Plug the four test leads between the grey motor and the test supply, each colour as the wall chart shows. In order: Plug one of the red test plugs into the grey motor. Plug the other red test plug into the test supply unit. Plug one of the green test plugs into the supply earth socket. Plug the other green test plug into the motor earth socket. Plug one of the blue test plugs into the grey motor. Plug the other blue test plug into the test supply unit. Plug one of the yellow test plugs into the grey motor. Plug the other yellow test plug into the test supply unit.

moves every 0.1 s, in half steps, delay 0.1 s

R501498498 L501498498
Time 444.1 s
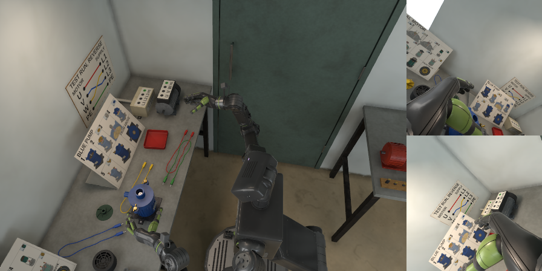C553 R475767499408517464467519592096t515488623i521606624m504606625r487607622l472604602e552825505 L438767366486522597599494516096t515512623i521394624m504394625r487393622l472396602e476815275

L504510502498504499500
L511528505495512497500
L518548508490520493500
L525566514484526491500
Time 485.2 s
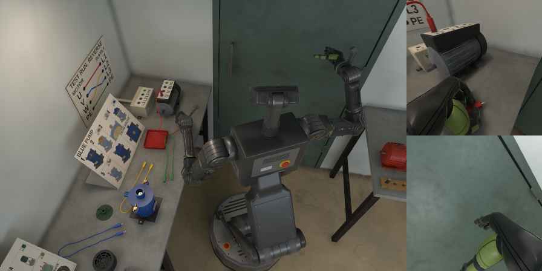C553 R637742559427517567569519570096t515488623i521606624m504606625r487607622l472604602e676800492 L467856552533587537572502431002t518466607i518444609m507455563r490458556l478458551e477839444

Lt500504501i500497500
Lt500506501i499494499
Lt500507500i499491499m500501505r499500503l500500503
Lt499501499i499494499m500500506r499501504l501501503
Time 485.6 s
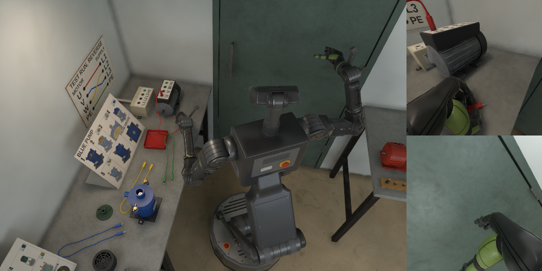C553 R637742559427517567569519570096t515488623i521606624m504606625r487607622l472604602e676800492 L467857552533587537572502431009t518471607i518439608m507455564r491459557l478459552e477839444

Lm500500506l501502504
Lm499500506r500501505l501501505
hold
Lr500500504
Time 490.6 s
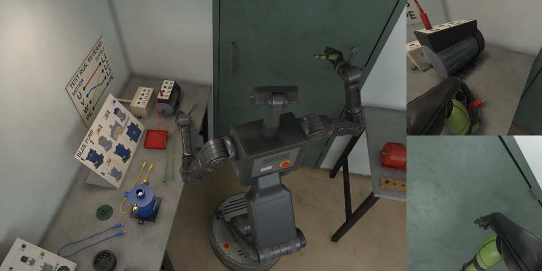C553 R637742560427517567569519570096t515488623i521606624m504606625r487607622l472604602e676800492 L468854552538587532569496428001t518465606i519442608m506455562r490458556l478458551e474837447

L499474497t501492496i502509495
Lr500499500
hold
hold
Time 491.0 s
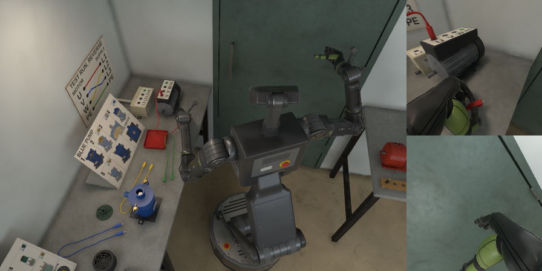C553 R637742560427517567569519570096t515488623i521606624m504606625r487607622l472604602e676800492 L468849552538587532569496428002t518465606i519442608m506454562r490457555l478458550e473837448

L502474501501504503500
L506448501500508509500
L512424503497514516500
L514408504495518524500
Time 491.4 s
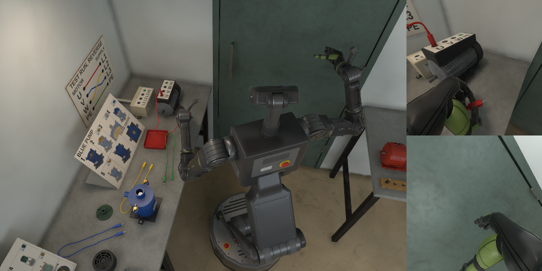C553 R637742560427517567569519570096t515488623i521606624m504606625r487607622l472604602e676800492 L469842552535589530566499425002t518465606i519442608m506454562r490457555l478458550e470834452

L508402506496520529500t501489494i502511493m500500501l500500501
L499406506494520528500t501487493i502513492
L489412506494520528500t502485492i503514491
L481418507496520529500t502486492
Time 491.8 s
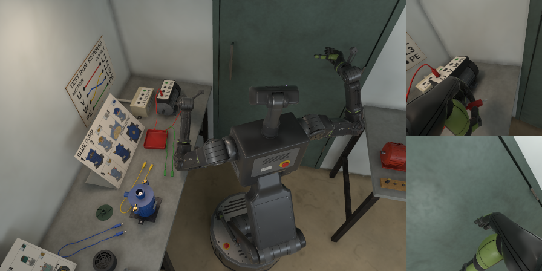C553 R637742560427517567569519570096t515488623i521606624m504606625r487607622l472604602e676800492 L470822554519595523553509416001t518465606i521443608m506454563r490457556l477458551e462824464

L474426508494520528500t501491495i499509494m500500499l501500500
L465430508494520528500t501492496i501509495
L456436509496520529500
L452446509495520531500
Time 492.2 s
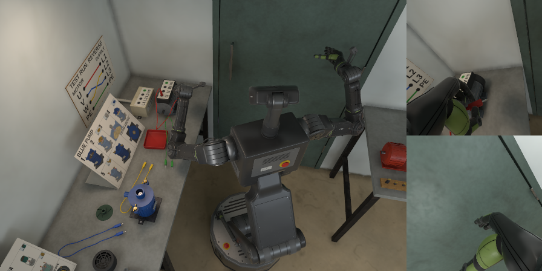C553 R637742560427517567569519570096t515488623i521606624m504606625r487607622l472604602e676800492 L462806556500599517537515408002t518465606i518443608m506454562r490457556l478458551e455812471

L445452510495518531500
L438458511495518531500t501490495i502509494m500500501
L431466510495518531500t501488494i502511493
L427474510495516531500t502486492i503513491
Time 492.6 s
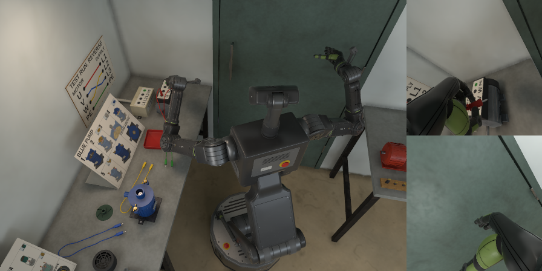C553 R637742560427517567569519570096t515488623i521606624m504606625r487607622l472604602e676800492 L449796559479597513519518403002t518465606i518443608m506455562r490457556l478458551e448802473

L424482511495516531500t502484491i503515490
L420490511495516531500t502482489i504516488
L417498512494516532500t502480488i504518487
L415504512496514533500
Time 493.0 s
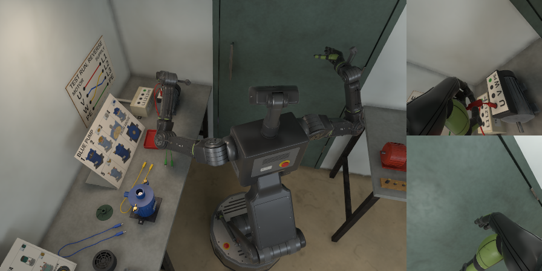C553 R637742560427517567569519570096t515488623i521606624m504606625r487607622l472604602e676800492 L431793562459590513503515401002t518465606i519443608m506454563r490457556l478458551e443796471

L417514512496514533500
L416522514494512532500
L418530515493512534500
L423536515495512535500
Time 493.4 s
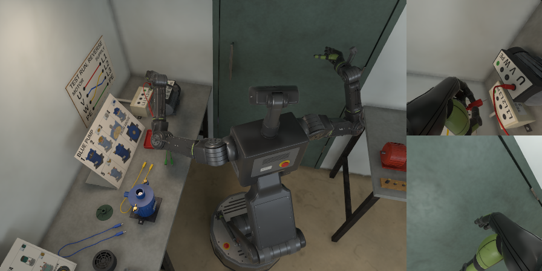C553 R636742560427517567569519570096t515488623i521606624m504606625r487607622l472604602e676800492 L411797565439578513490509401002t518465606i519443608m506454563r490457556l478458551e441794468

L429548516495512535500
L433554515496510533500
L448556513496508531500
L464552512496508527500
